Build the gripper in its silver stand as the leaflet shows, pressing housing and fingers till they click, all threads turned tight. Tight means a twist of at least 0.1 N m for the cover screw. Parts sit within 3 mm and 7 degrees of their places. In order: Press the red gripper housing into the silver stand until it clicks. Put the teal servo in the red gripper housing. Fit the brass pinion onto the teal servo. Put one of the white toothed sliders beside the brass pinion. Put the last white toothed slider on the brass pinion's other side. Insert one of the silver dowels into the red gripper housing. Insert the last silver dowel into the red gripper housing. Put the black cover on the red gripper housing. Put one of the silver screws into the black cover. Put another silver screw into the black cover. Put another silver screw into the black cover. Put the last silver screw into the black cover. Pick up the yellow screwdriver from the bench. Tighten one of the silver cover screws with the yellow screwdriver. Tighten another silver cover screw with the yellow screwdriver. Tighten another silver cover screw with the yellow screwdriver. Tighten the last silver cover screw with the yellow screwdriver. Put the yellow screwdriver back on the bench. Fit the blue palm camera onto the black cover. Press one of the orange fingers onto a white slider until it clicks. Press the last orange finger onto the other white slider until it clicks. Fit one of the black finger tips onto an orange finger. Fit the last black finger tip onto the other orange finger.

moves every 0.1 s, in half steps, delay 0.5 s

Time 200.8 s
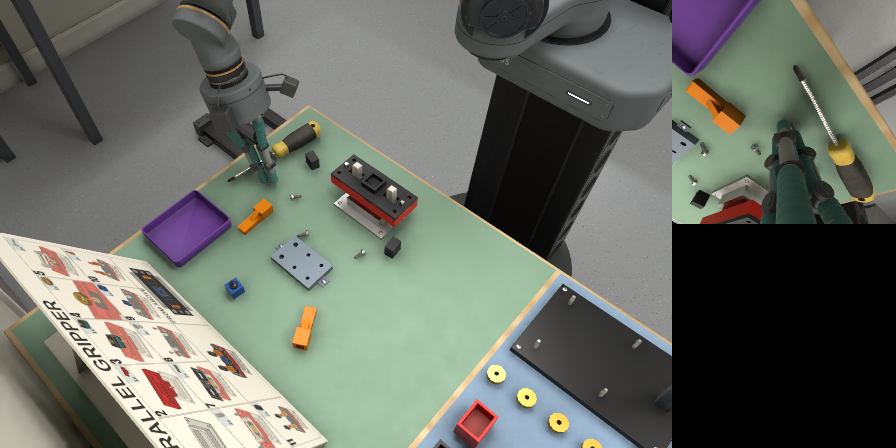C554 R461694412521596481428528563005e482578422

hold
hold
hold
R500490500
R500478500503500501500
R499472498510500509500
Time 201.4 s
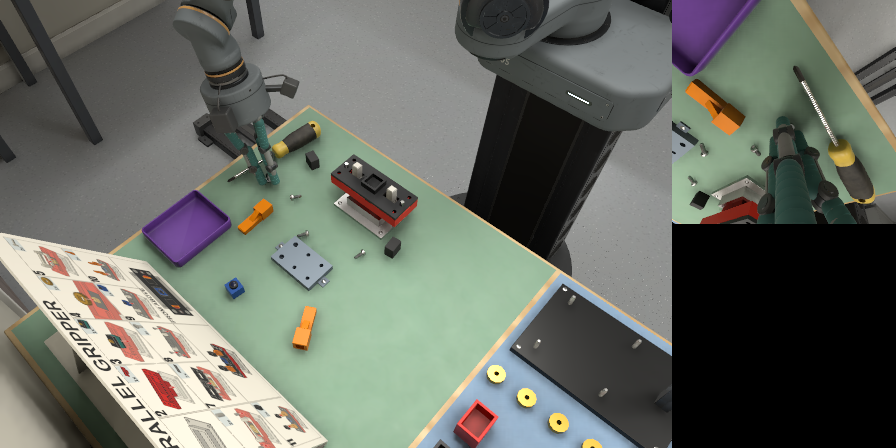C554 R461695412521596481427528563014e482578422

R500474496519502518500
R500482496529502527500
R499488498536504533500
R498490494537504536500
R497492493535504537500
R497492488533504536500
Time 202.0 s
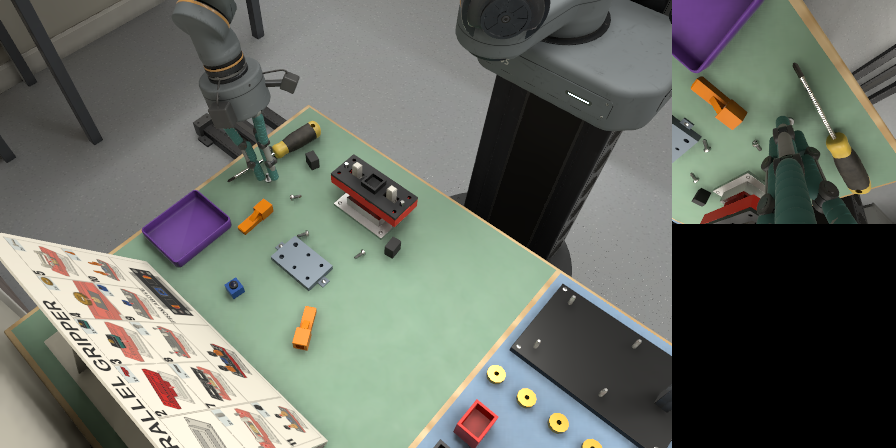C554 R461691412518597484427524564014e485574420

R500494489529504531500
R499494492523502523500
R498496496517502515500
R497498499
hold
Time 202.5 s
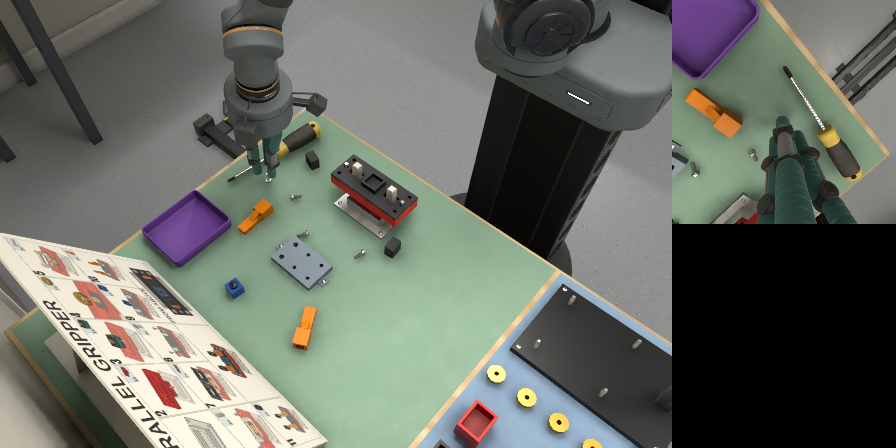C554 R461687411488599512428483567014e502566404

hold
R500500500501500502500
hold
hold
R502506504500516500500
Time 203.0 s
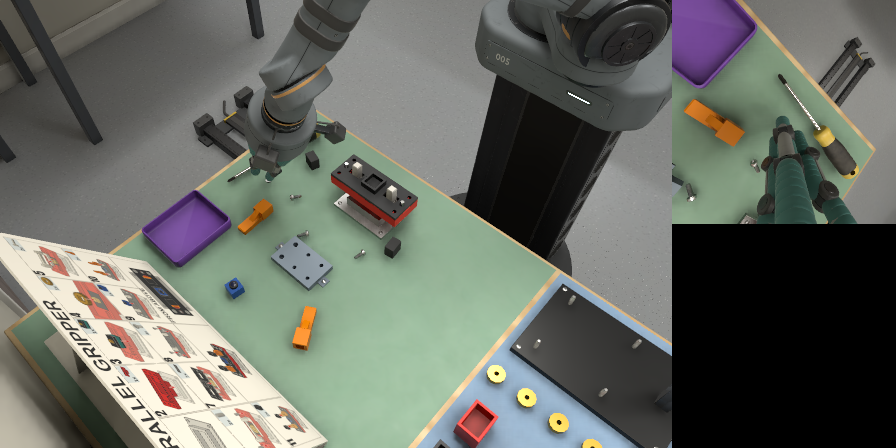C554 R461686409471592528434460564014e517571393

R503514507499532498500
R503526507499536498500
R503534507500530500500
R503530503501518502500
R501520502
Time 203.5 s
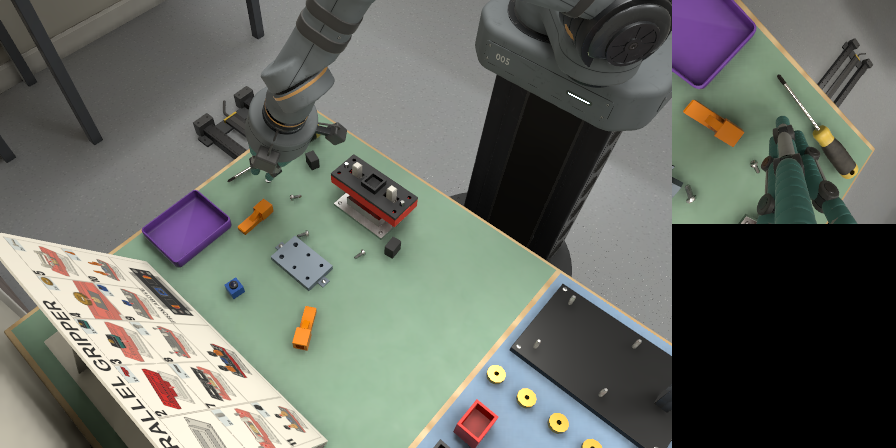C554 R461686409471591528435459564014e517572393

R500512500
R500508500
R500506500
R500506500
hold
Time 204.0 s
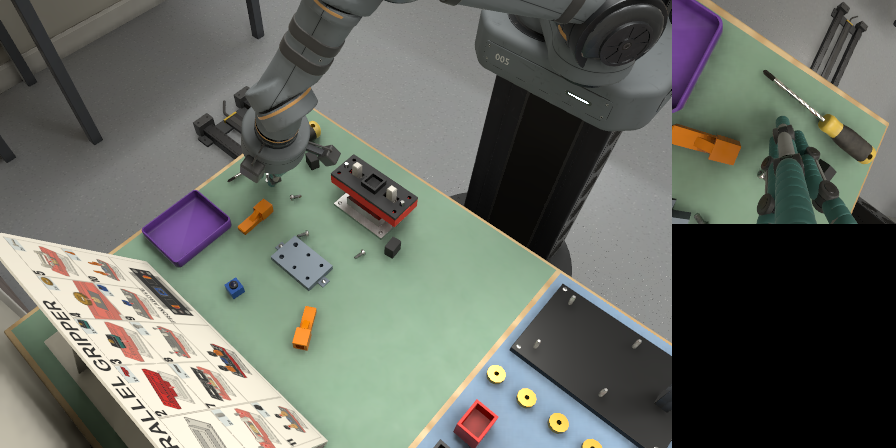C554 R461693411479591535453460579014e512579391

hold
hold
R501502502
R501500502
hold
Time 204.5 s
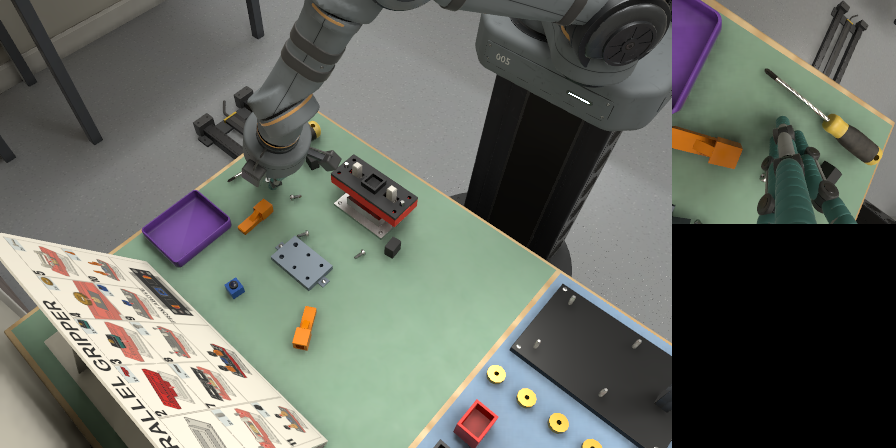C554 R462694411479591535454459579014e512580391

R502502499
R502504499502500499485
hold
hold
hold
hold
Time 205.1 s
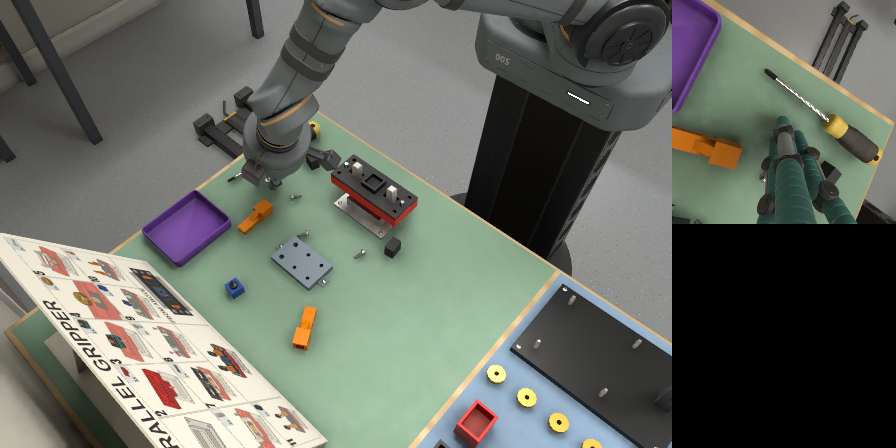C554 R461694411479591535454459579014e512580391

hold
hold
hold
hold
hold
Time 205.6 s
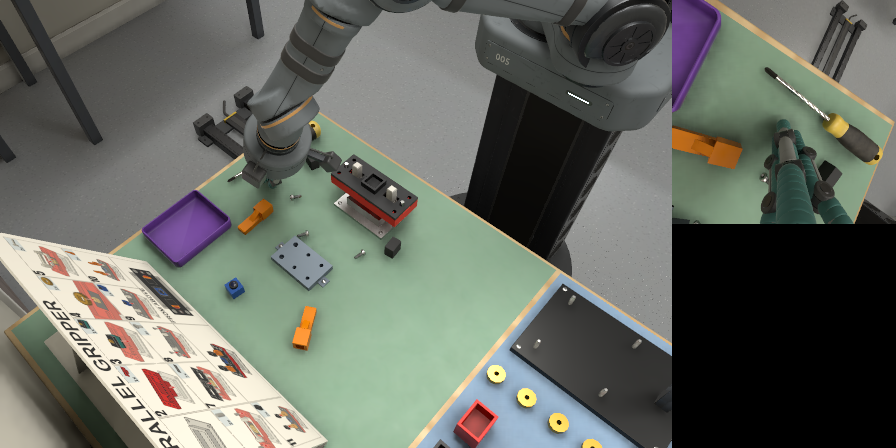C554 R462695411479591535453459578006e512580391

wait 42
R500484500
R503470497497500497500
R519466483488498488500e502460510
R534472473479496476500e486452519
R536482467470494469500
R532494473463494464500
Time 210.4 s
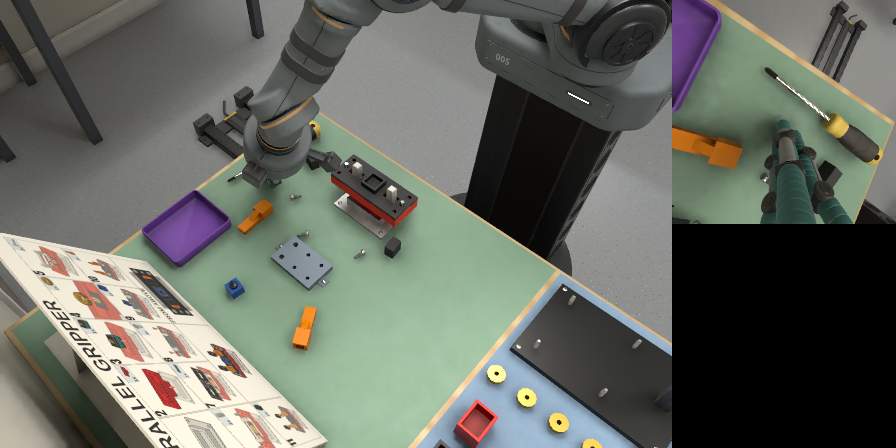C554 R462695411479591535453459578005e512580391

R528500475458492462500
R528500475455492460500
R528498473454492463500
R527498471453494466500
R527500471453494466500
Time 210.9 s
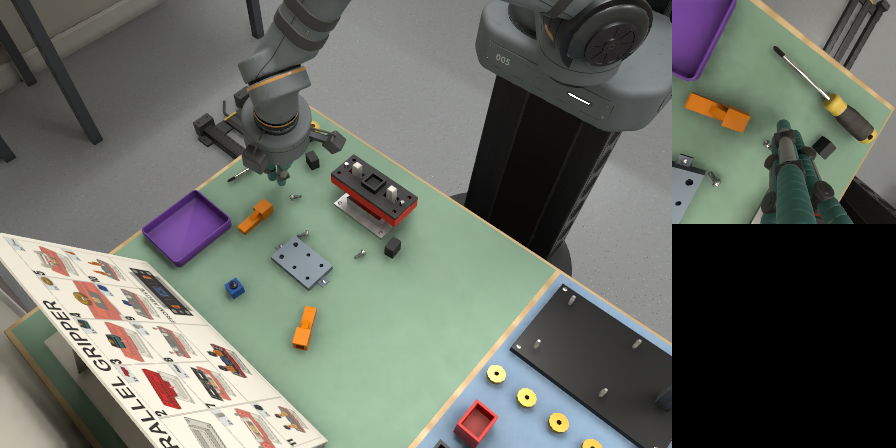C554 R468687406491597523447476581005e510570394

R528500473454494468500
R528498473452494468500
R530498474452496468500
R528500475451496471500
R528502475453498472500
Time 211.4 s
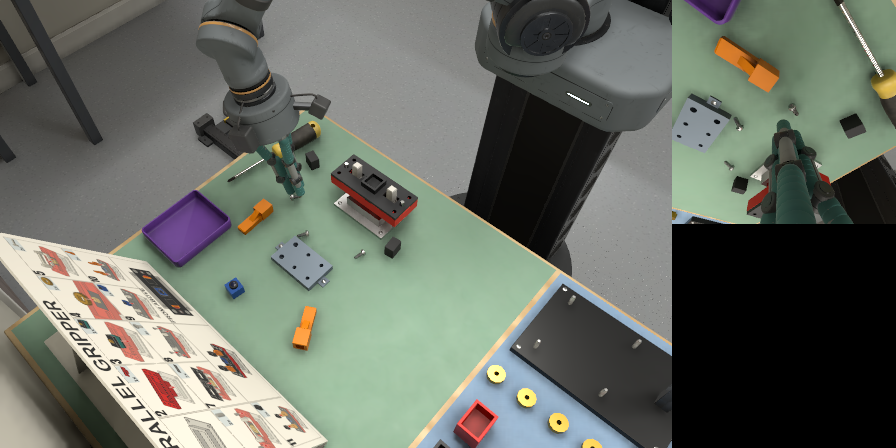C554 R476687399525596487441525577005e495571408

R531510471463500479500
R531522471475500487500
R523524482489500494500
R508520494
R500516500500500500500
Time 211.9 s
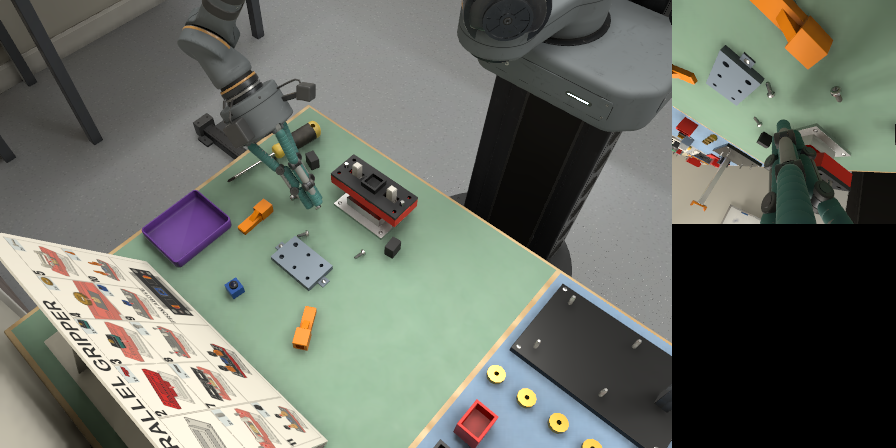C554 R483687392552572454452569553005e479586423

R500516500
R500516500
R499514503
R499508503
hold
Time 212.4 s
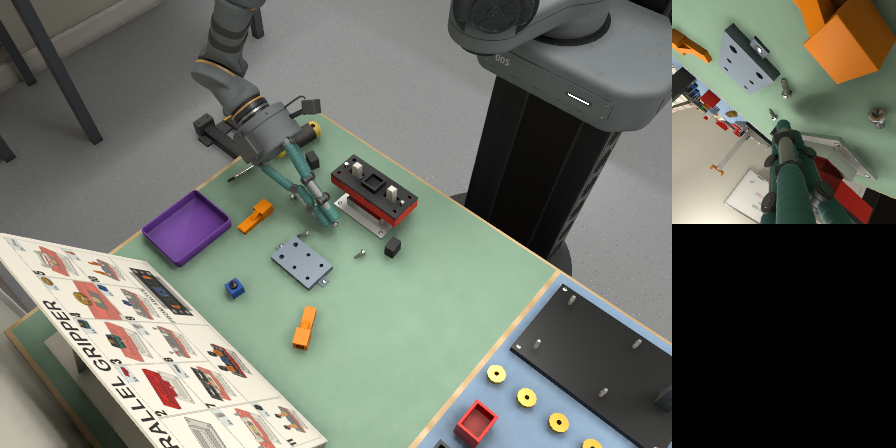C554 R489691387560554441461584538005e474600427

hold
hold
R500500500500500500510
R500500500500500500509
hold
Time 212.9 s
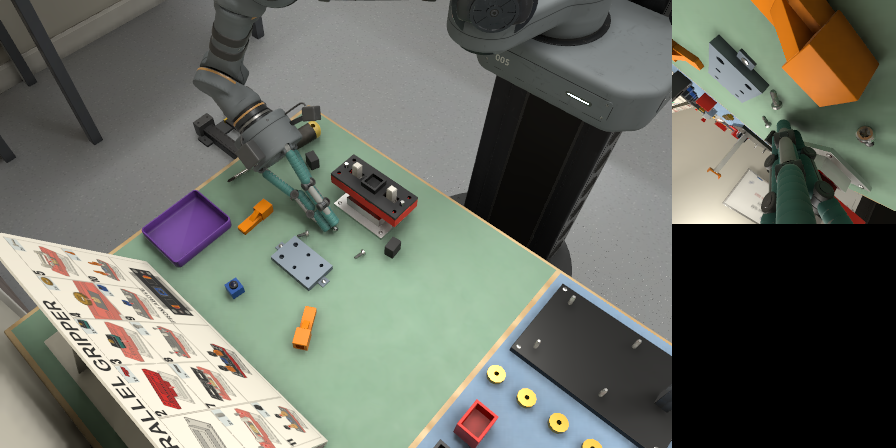C554 R489694387560554441461584538005e474603427

hold
hold
hold
hold
hold
hold
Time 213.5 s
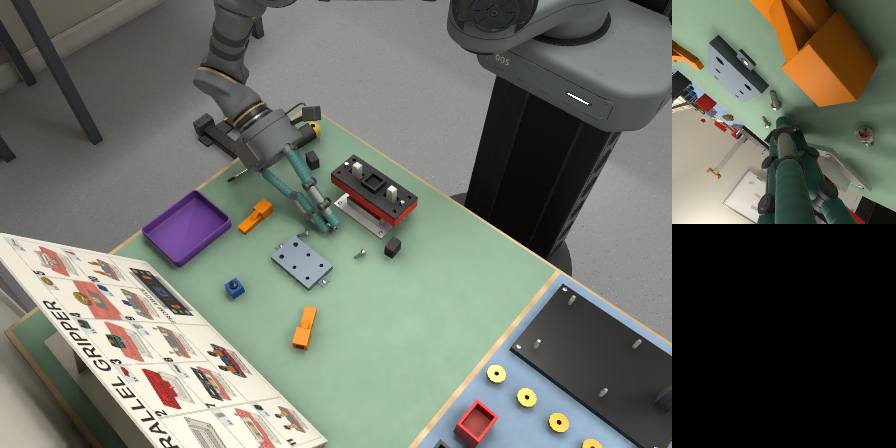C554 R489694387560554441461584538014e474603427

R500486500
R494472501501498502500
R477470508504484509500
R464478513505466517503
R459488515506452524500
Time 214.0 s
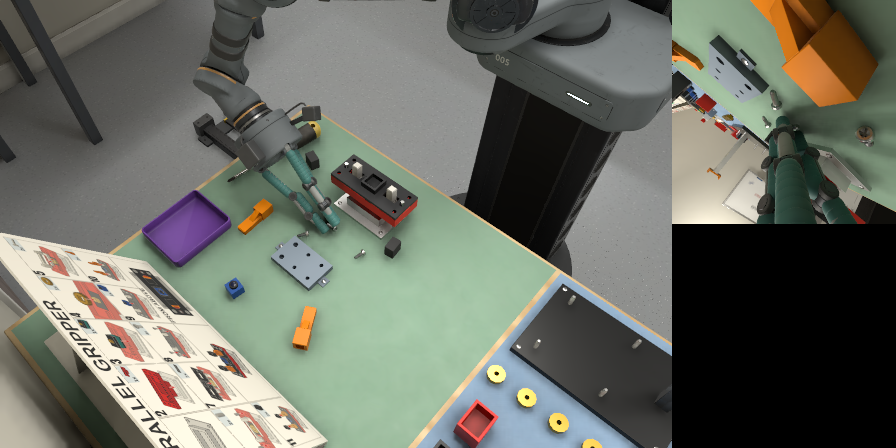C554 R489694387560554441461584538014e474603427

R463496516506446525500
R469500515508444523500
R469500515506442519500
R465502515507440517500
R465502515508440514503
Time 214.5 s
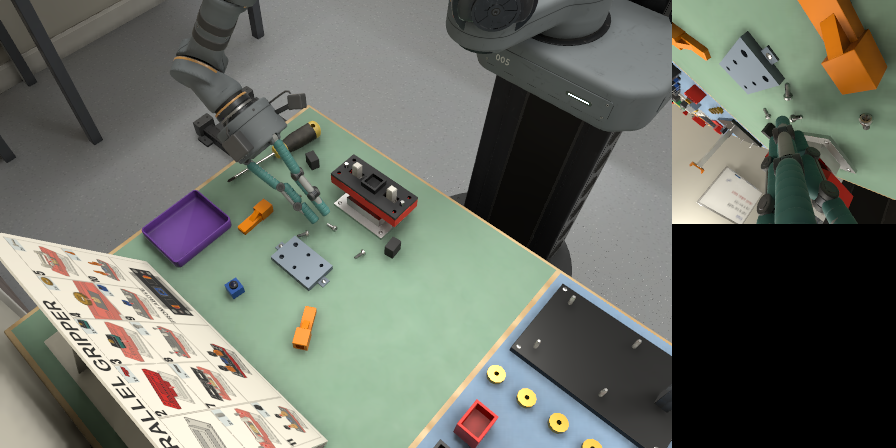C554 R484689389563562453448579532016e473598424

R467502514508442509500
R468502516507446506500
R469502515505460502500
R474502511503476501500
R485502506
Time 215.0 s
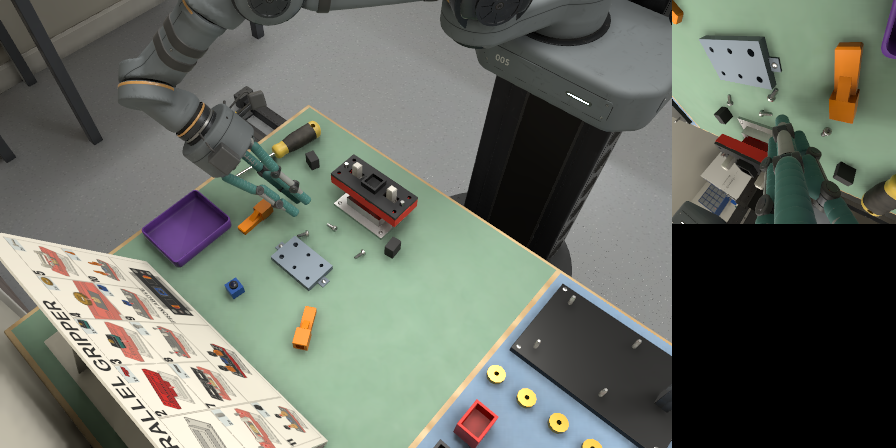C554 R474688393565576492424565501017e473598410

hold
hold
hold
hold
R512506512500494500500
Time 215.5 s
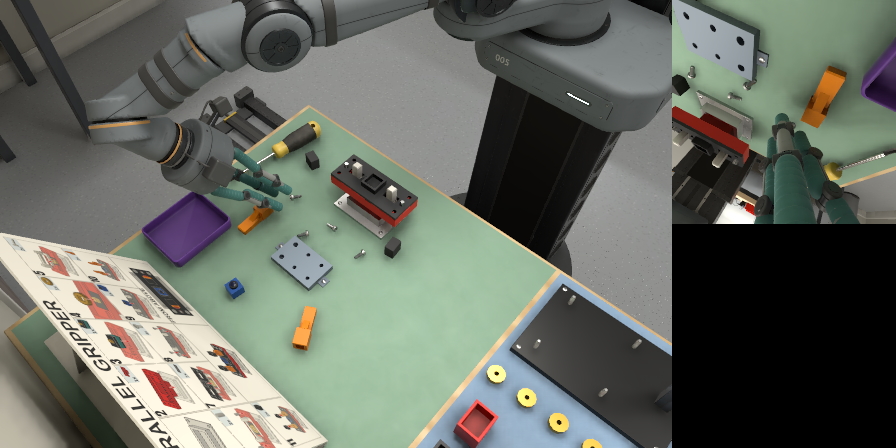C554 R466688396560578519426563476020e474609402

R524512525500488500500
R529518527500488500500
R525524524500490500500
R515524515
R504516505
R498508501
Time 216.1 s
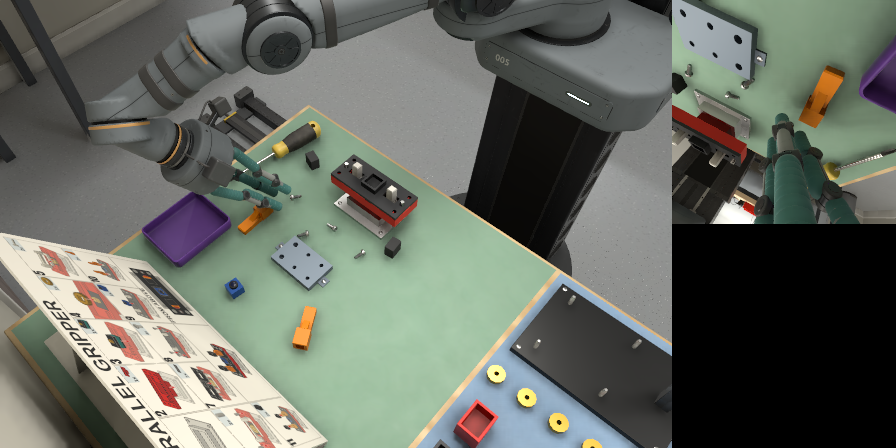C554 R467689397560578520426563475020e474609402

hold
R500506500
R500506500500500500490
hold
hold
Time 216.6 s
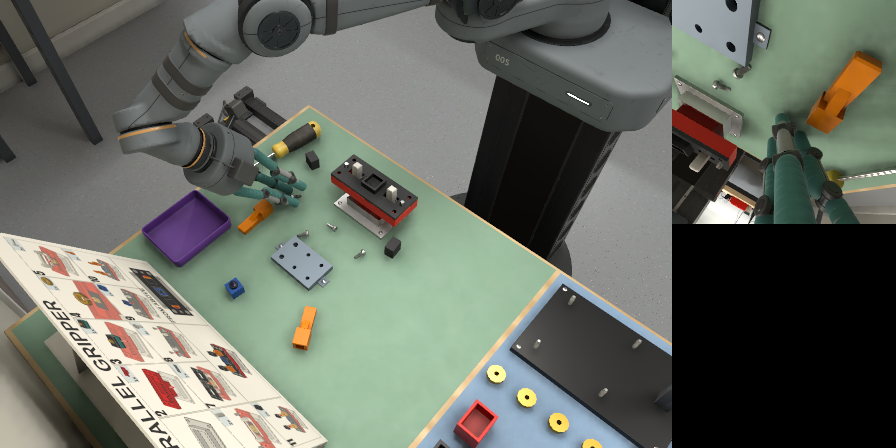C554 R472694402558578524429563470020e474603401

hold
hold
hold
R501492497
R503478497500502500500
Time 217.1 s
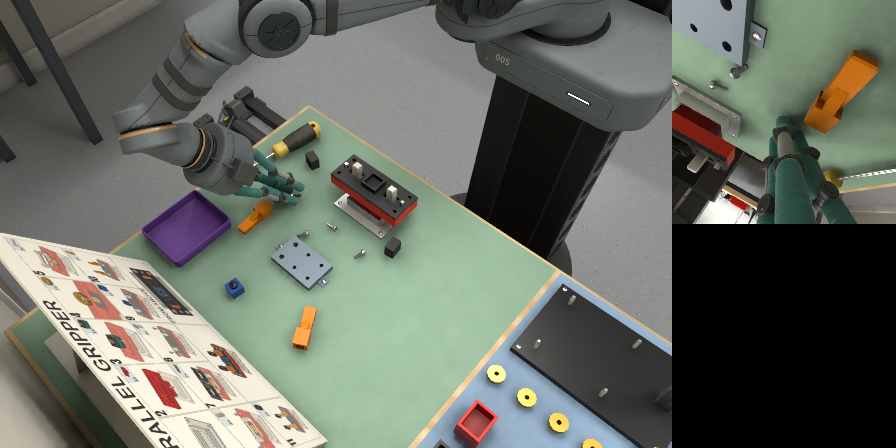C554 R472694403558578525428563470014e474603401

R510464498511512506500
R517458499524526511500
R518464497538540519500
R514474498549548523500
R514482498552552526500
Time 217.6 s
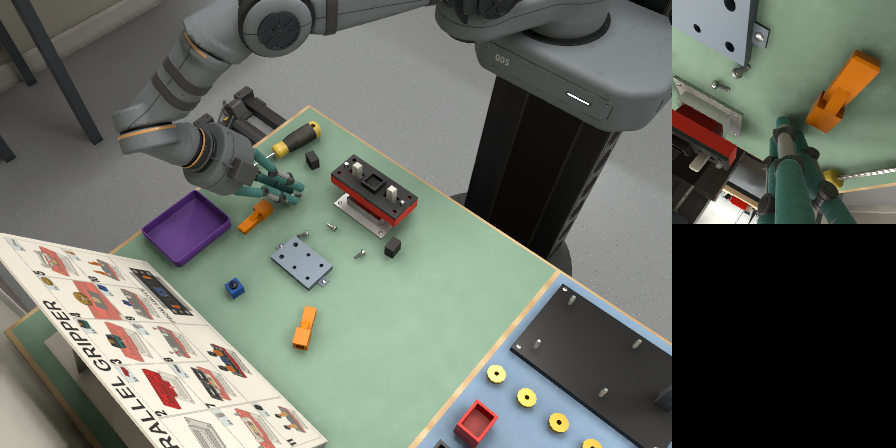C554 R472693402558578525428563470013e474603401

R515484500551554528500
R515484500547554530500
R515482500548556532500
R514482498549556534500
R514484498547554534500
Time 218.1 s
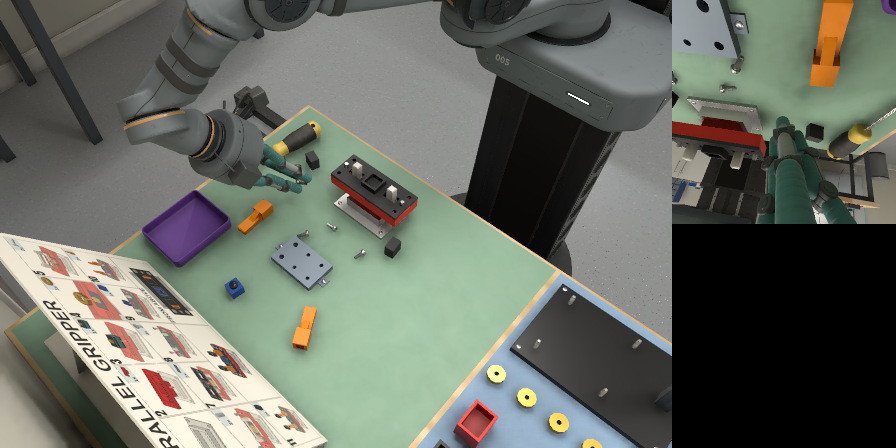C554 R476685402554578531416552514013e478591397

R514484498545554535500e531484471
R514484498544554538500e531484471
R518484497542554538500
R515484500543554540500
R515486500541554541500
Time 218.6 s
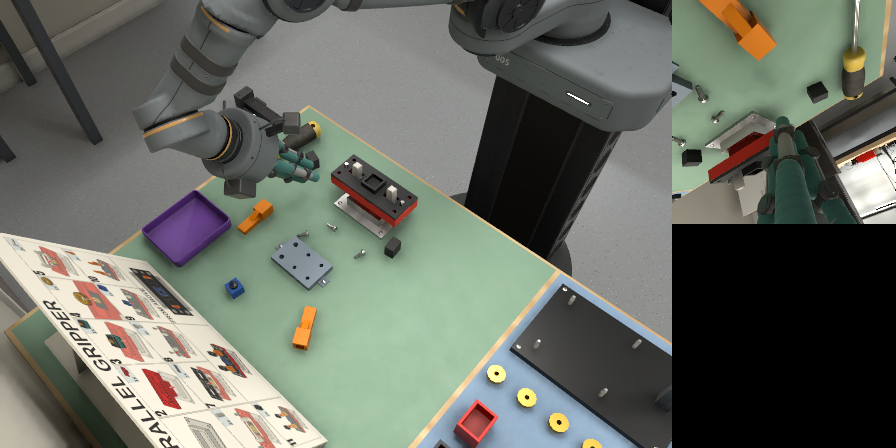C554 R480680402548579539429508570013e484583391

R516486497540554544500
R523482497538554545500
R527482497535550542500
R527500497524532527500
R523518497511514511500
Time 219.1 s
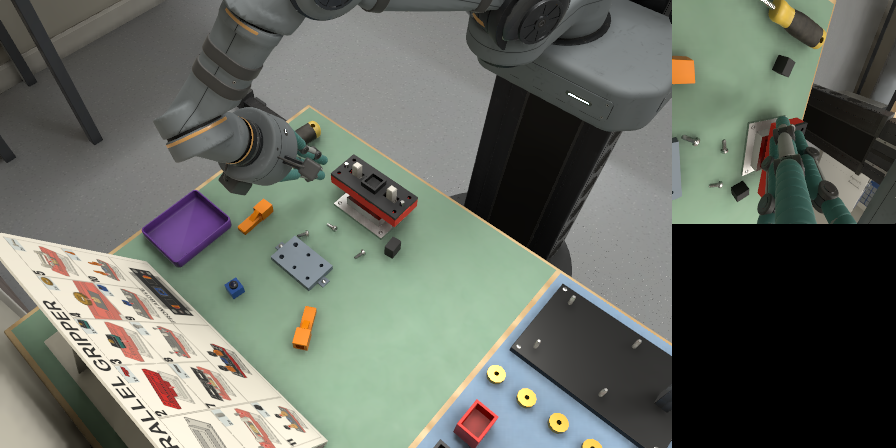C554 R484676402541578548477458588013e491578385

R512522497503504503500
R504516500
hold
hold
R499500498
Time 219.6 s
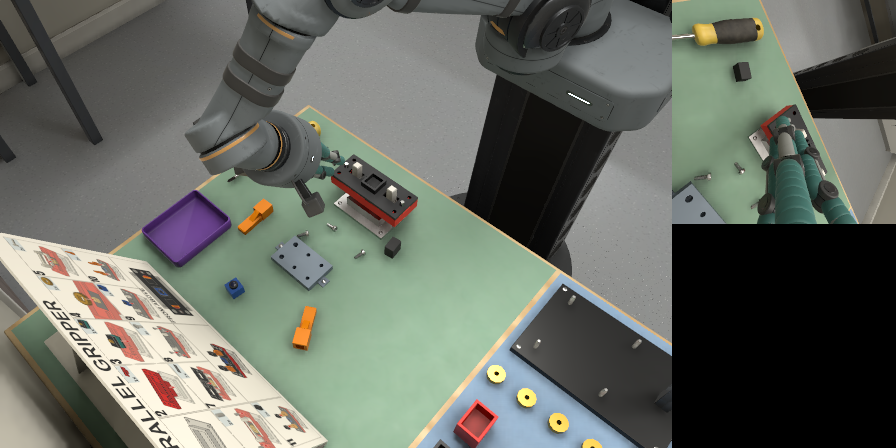C554 R490674401535576554527436572013e499574379

hold
hold
hold
R500502500
R499506498
R499508498
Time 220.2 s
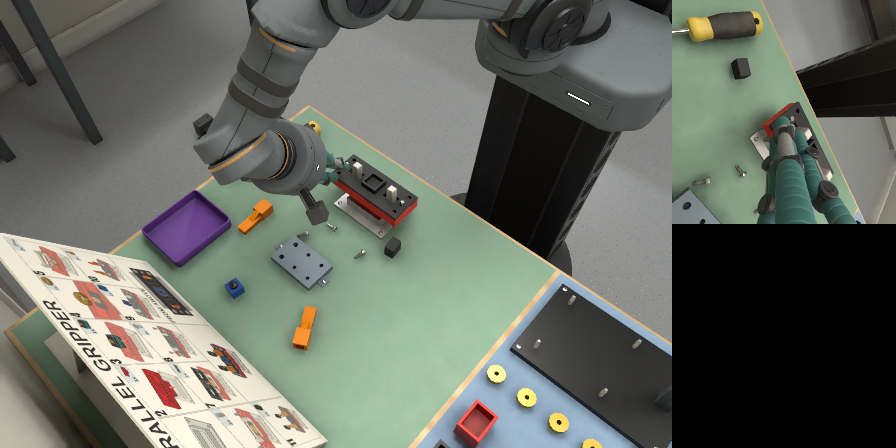C554 R491677401535576555528436571013e499576378

R500506500
R500506500
R500506500
R500506500
hold
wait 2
